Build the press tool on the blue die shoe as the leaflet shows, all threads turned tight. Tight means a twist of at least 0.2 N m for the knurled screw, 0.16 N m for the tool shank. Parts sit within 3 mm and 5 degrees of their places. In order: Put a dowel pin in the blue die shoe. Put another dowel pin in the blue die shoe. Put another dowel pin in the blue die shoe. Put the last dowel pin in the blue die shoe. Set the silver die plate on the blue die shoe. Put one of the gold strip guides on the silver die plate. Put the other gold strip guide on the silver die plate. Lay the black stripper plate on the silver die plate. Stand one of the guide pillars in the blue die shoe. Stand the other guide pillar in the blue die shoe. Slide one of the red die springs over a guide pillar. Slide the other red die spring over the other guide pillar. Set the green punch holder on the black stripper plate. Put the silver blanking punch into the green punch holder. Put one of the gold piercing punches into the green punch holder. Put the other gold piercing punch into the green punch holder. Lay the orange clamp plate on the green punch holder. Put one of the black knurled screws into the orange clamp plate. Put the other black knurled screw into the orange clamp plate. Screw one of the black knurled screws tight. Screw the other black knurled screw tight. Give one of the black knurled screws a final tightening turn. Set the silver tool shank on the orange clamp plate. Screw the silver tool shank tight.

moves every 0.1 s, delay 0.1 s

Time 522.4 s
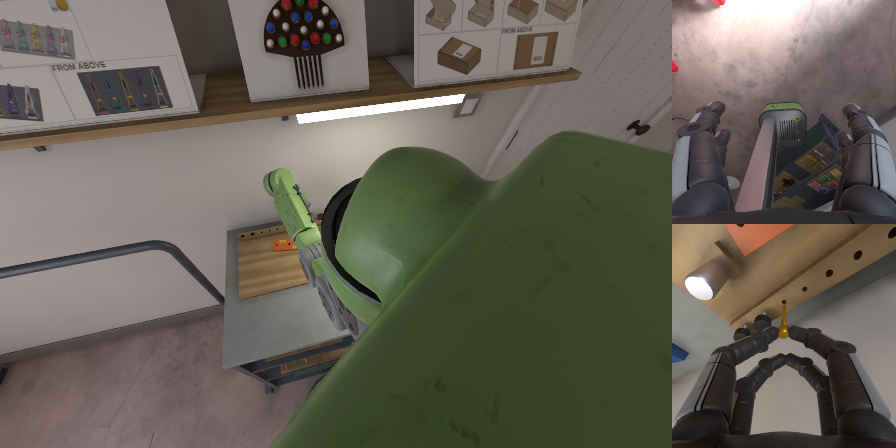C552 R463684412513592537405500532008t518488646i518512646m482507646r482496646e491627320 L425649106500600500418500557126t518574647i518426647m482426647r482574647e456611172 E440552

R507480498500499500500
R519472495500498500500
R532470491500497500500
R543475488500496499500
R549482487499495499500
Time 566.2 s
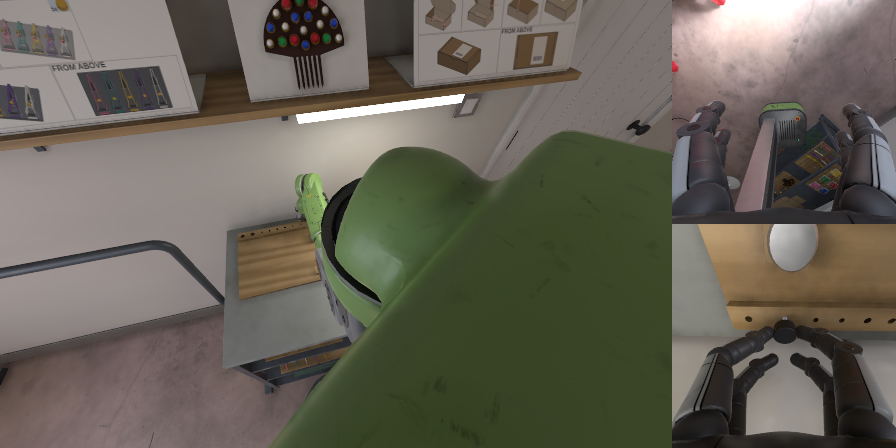C551 R471694415490594533405500469022t518481647i518520648m482515646r482485646e500631321 L425649106500600500418500557126t518574647i518426647m482426647r482574647e456611172 E440552

Rt500514494i500481492m500489495r500512494
Rt500516494i500479492m500492497r500509496
R501497499r500507498
R501493499
R500489499
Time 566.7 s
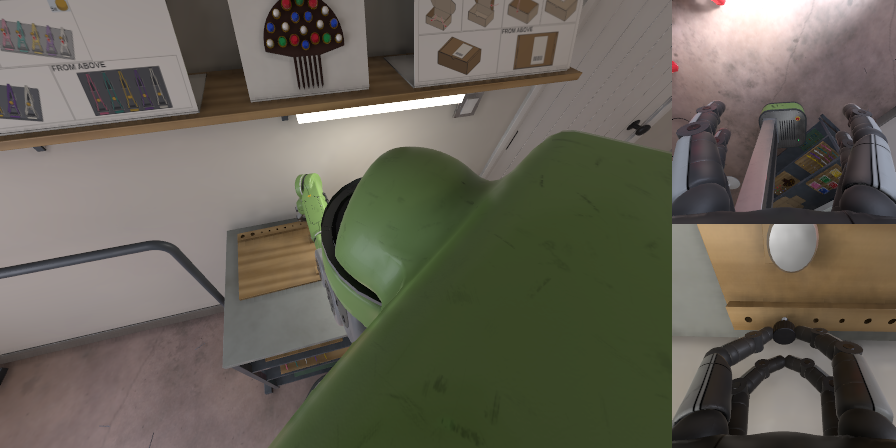C552 R471693415490594533405500469020t518483646i518519647m482506642r482494642e500631321 L425649106500600500418500557126t518574647i518426647m482426647r482574647e456611172 E440552

R500487500
R501486500
R501490500
R501495499
hold
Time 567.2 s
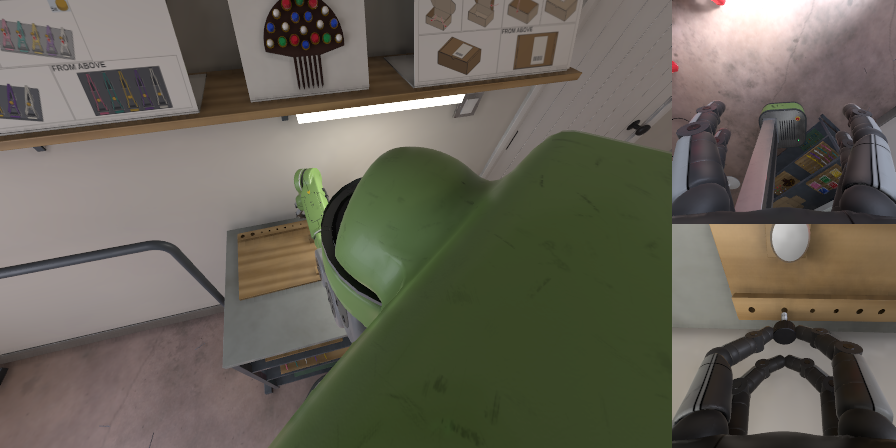C552 R471688415490594533405500469020t518483646i518519647m482506642r482494643e500630321 L425649106500600500418500557126t518574647i518426647m482426647r482574647e456611172 E440552

hold
hold
R504490497500499500500
R509481494500497500500
R520475487500494500500
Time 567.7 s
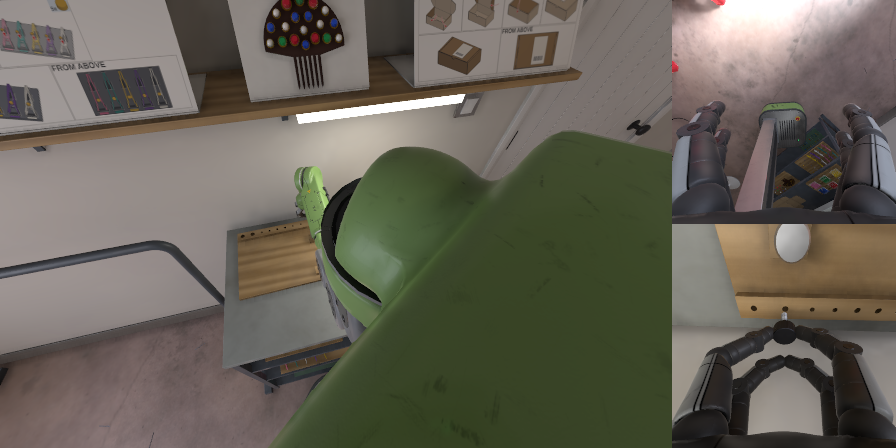C552 R472685414489594533405500468020t518483646i518519647m482506642r482494643e500630320 L425649106500600500418500557126t518574647i518426647m482426647r482574647e456611172 E440552

R530473480500490500500
R537474475500487500500
R541477473499486500500
R543480474499486500500
R544481476499485500500
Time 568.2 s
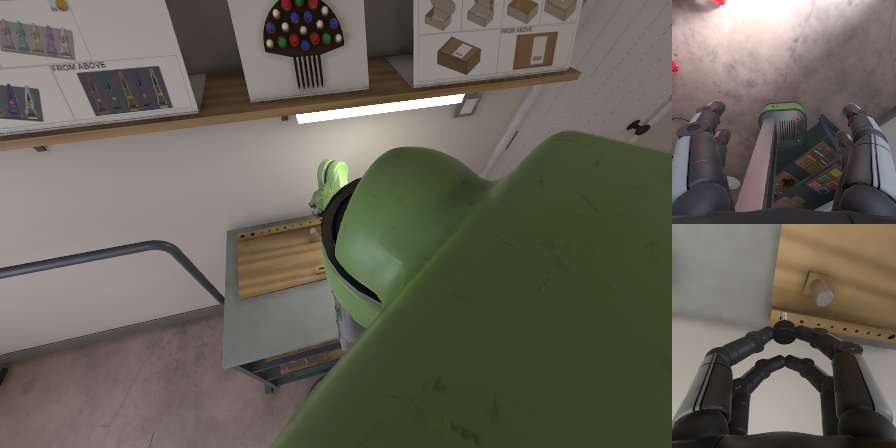C551 R489672403482594530414500449020t518483646i518519647m482506642r482494643e508634311 L425649106500600500418500557126t518574647i518426647m482426647r482574647e456611172 E440552

R546481481499484499500
R548480488499483499500
R549479497499483500500
R550479504499483500500
R549480512500484499500
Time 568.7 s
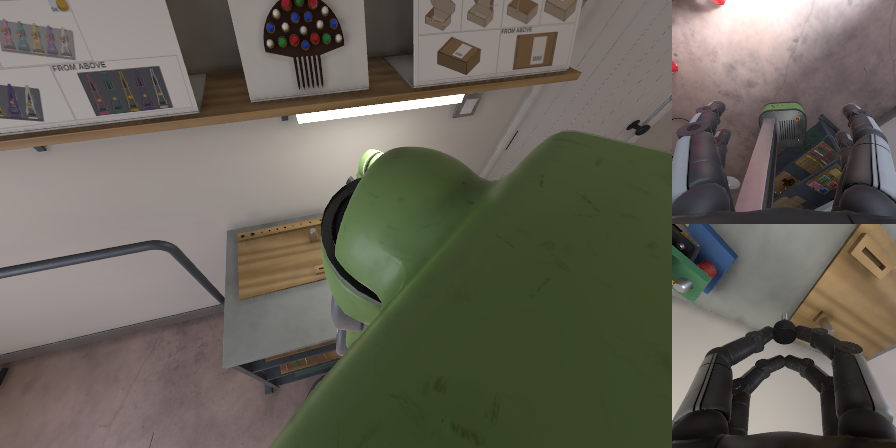C551 R513662397474594524433500426020t518483646i518519647m482506642r482494643e517631310 L425649106500600500418500557126t518574647i518426647m482426647r482574647e456611172 E440552

R547481519500484499500
R545483523500485500500
R544487526500485500500
R543500526500486499500
R539512524500487499500
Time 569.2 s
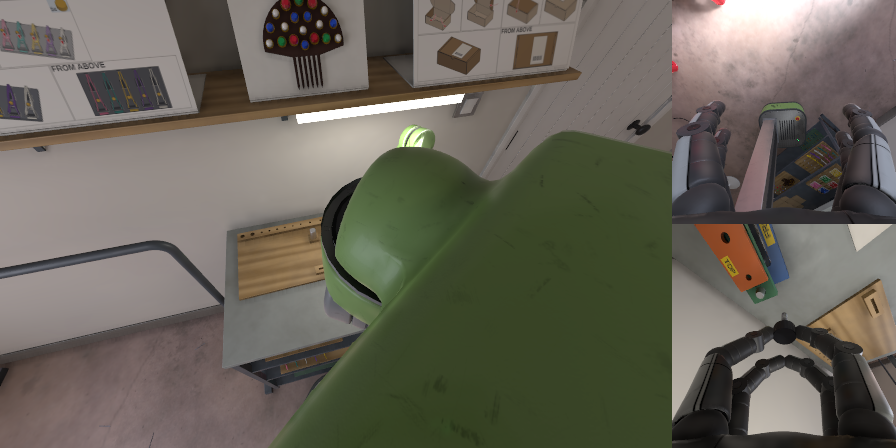C552 R537654408468594515457500410020t518483646i518519647m482506642r482494643e530617327 L425649106500600500418500557126t518574647i518426647m482426647r482574647e455611172 E440552

R527523516501491499500
R514527508501496499500
R505522502501499499500
R501512500
R499505498
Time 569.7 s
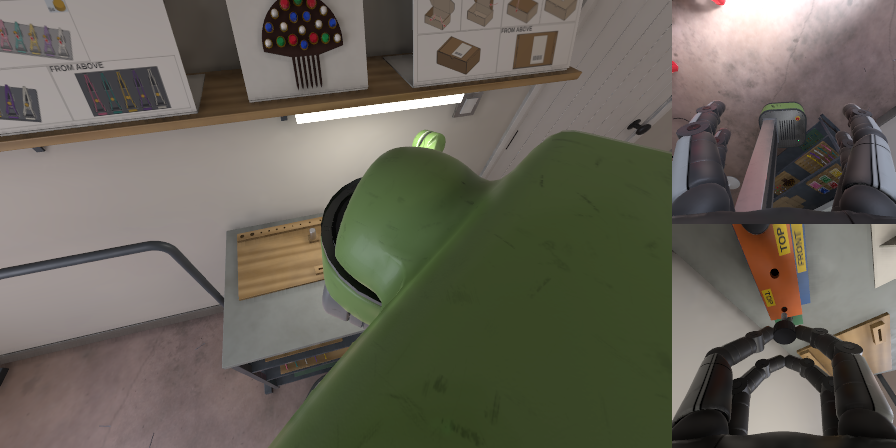C552 R547664413467594510468499405020t518483646i518519647m482506642r482494643e538610336 L425649106500600500418500557126t518574647i518426647m482426647r482574647e455611172 E440552

R499502499
R499501499
hold
hold
Rt500514495i500478491
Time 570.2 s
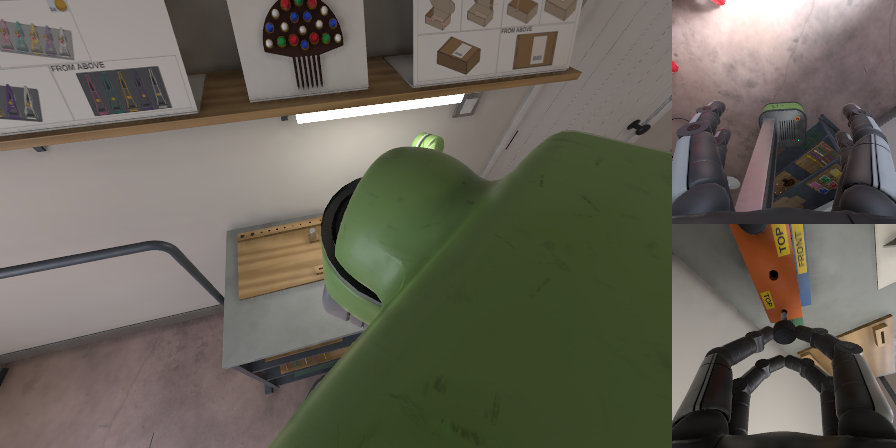C552 R547666414468594511467500405020t518483646i518519647m482506642r482494643e538611336 L425649106500600500418500557126t518574647i518426647m482426647r482574647e455611172 E440552

hold
hold
hold
hold
hold
R499499499
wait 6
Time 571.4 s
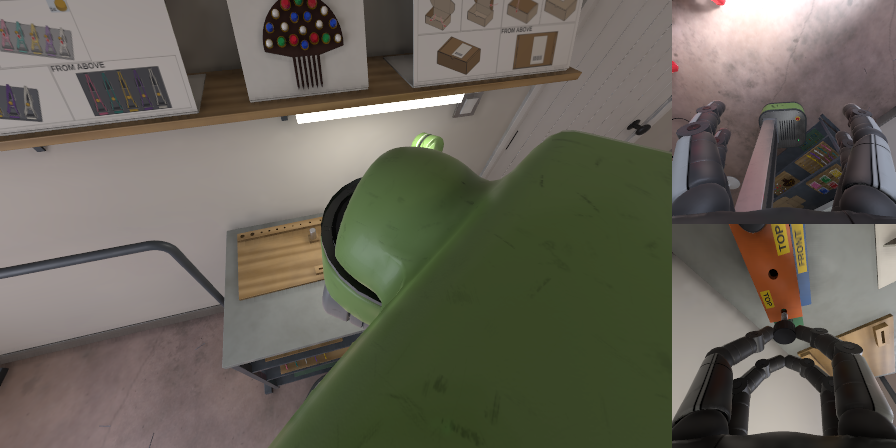C552 R547666414468594511467500406020t518483647i518519647m482506642r482494643e538612335 L425649106500600500418500557126t518574647i518426647m482426647r482574647e455611172 E440552

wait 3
R500500499501500500500
R500501499502500500500
R500502499
R500501499
R500501499
R500502499
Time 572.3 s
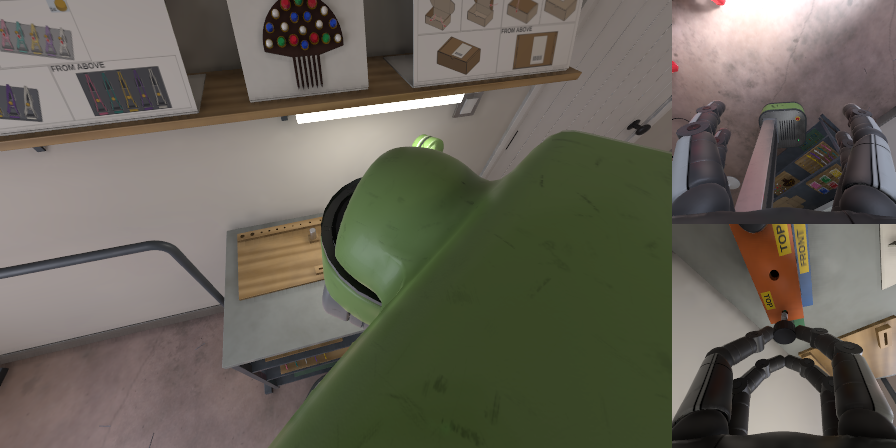C552 R547667414467594513467502406020t518483647i518519647m482506642r482494643e537613335 L425649106500600500418500557126t518574647i518426647m482426647r482574647e455611172 E440552

R500502499
R500501499
hold
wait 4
R499500499
R499503499
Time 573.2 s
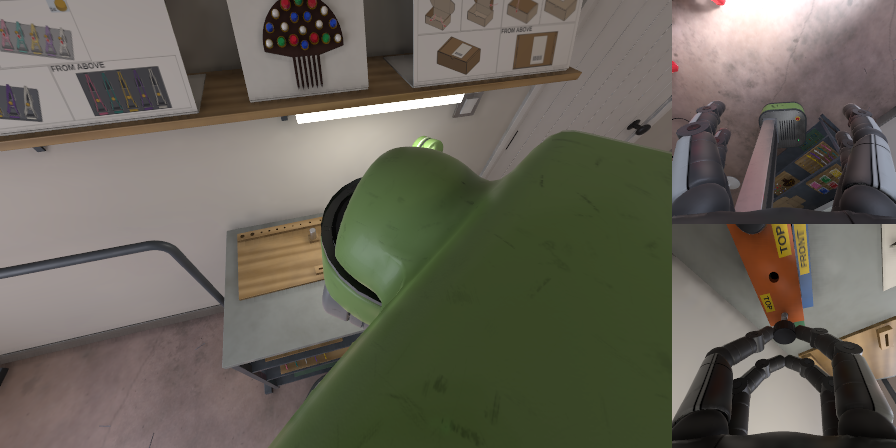C552 R547668414468594513467502406020t518483647i518519647m482506642r482494643e537613335 L425649106500600500418500557126t518574647i518426647m482426647r482574647e455611172 E440552

R500504499
R500504499
R500504499
R500505499
R500504499
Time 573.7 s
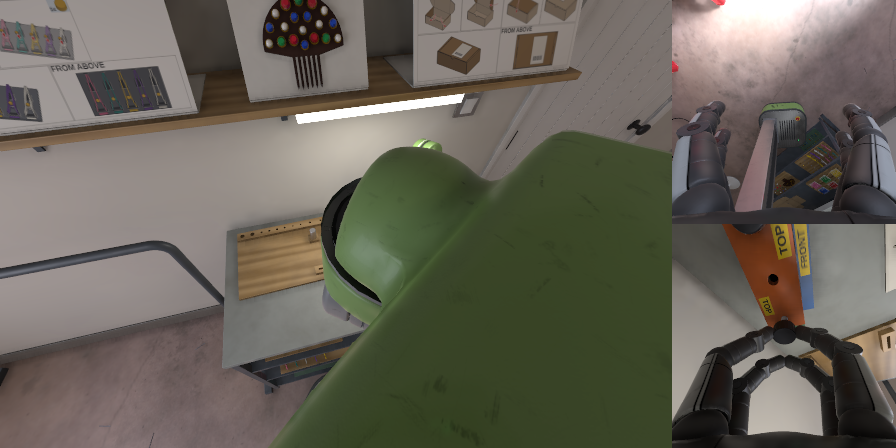C552 R547671414467594513467501406020t518483647i518519647m482506642r482494643e537613335 L425649106500600500418500557126t518574647i518426647m482426647r482574647e455611172 E440552

R499504498
R499504498
R500505499
R500503499
R500501499
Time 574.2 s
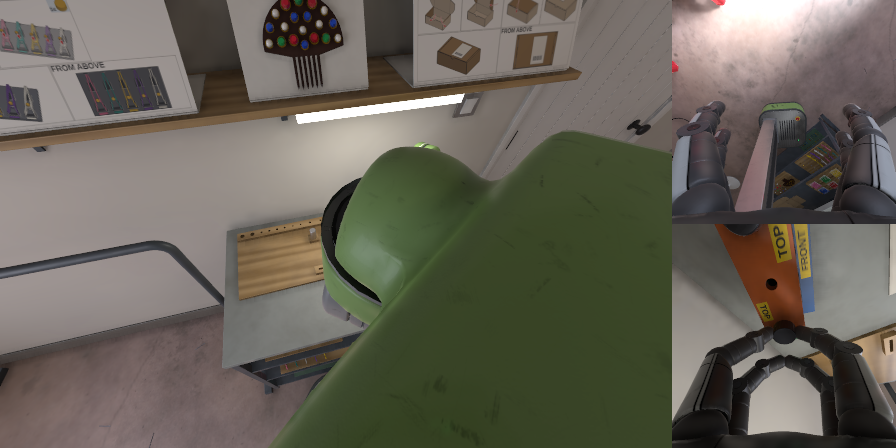C552 R547674414468594513467502405020t518483647i518519647m482506642r482494643e537614335 L425649106500600500418500557126t518574647i518426647m482426647r482574647e455611172 E440552

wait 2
Rt500507497i500488496m500496498r500504498
Rt500501500i500499500m500499500r500501500
Rt500499500i500501500m500501500r500499500
Rt500499500i500502500m500502500r500498500
Rt500498500i500502500m500502500r500498500
R499500499t500497500i500502500m500503500r500497500
Rt500492500i500507500m500512502r500487502
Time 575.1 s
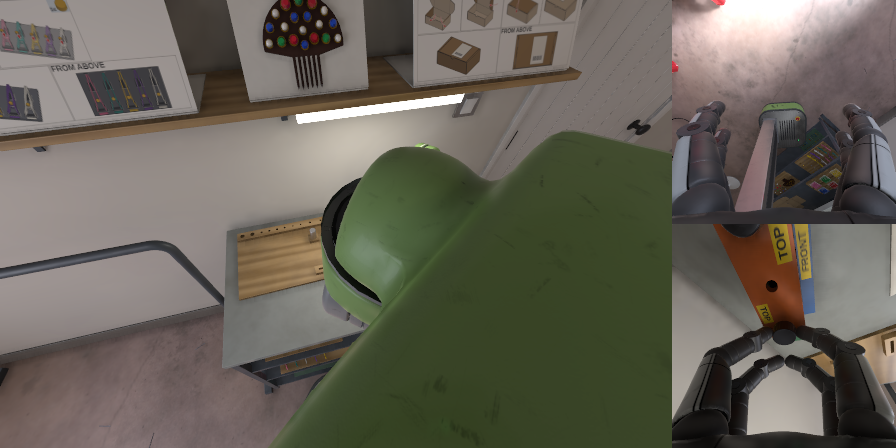C552 R547674414468594513467502406025t518480647i518521647m482509643r482492643e537614335 L425649106500600500418500557126t518574647i518426647m482426647r482574647e455611172 E440552

Rt500494500i500505500m500513503r500485503
Rt500497500i500503500m500513503r500487503
Rr500492502
Rm500505501r500496501
Rr500497501
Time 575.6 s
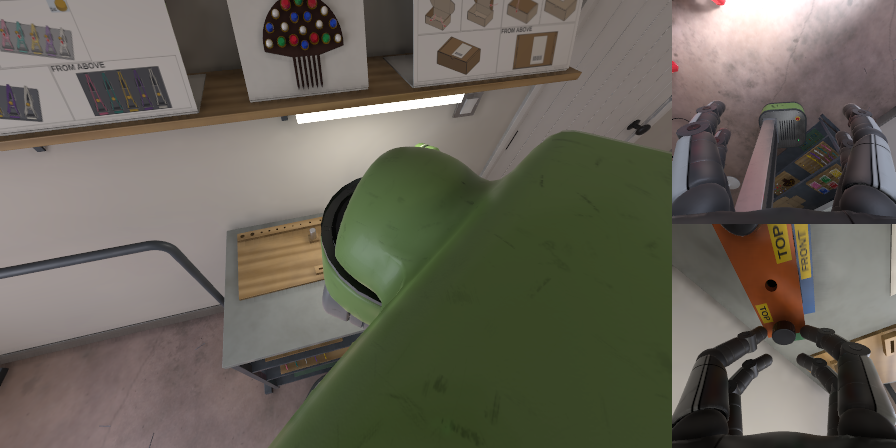C552 R547674414468594513467502406036t518474647i518526647m482524646r482476646e537614335 L425649106500600500418500557126t518574647i518426647m482426647r482574647e455611172 E440552

hold
Rr500499500
hold
R499499498500488499500t500501500i500498500m500500501r500501500
R499500496499468496500
R498500495499454491500m500499500
R498500494501449486500
